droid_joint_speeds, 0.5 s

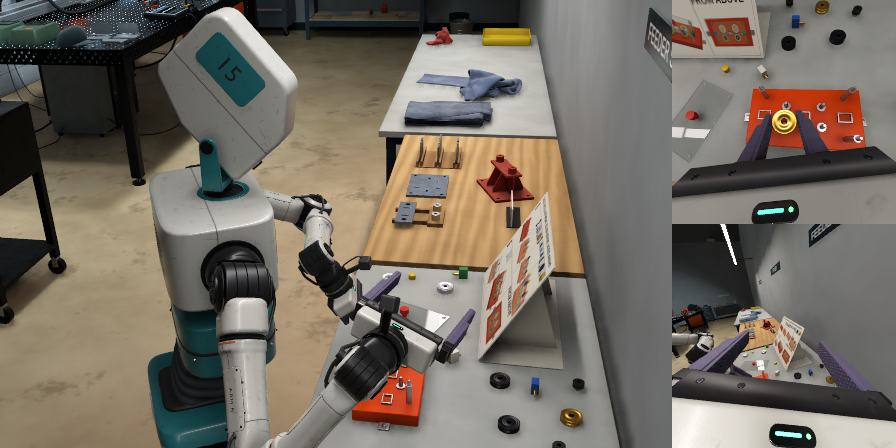R joints -13 38 69 123 -58 84 -17, 345 -372 400, 72 69 -7, 65 -71 -28, 128. L joints 64 14 -91 123 -149 96 85, 390 -38 93, 53 -18 -83, -32 -95 0, 44. Torso joints 404. Base. Camera -121 -1372 1059, 26 87 -43, 95 -31 -3

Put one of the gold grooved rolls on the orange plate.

[0.00, 0.00, 0.00, 0.00, 0.00, 0.00, 0.00, 0.00, -0.02, 0.03, -0.03, 0.00, -0.04, -0.05, -0.01, 0.73, 0.000, 0.000, 0.000, 0.000]
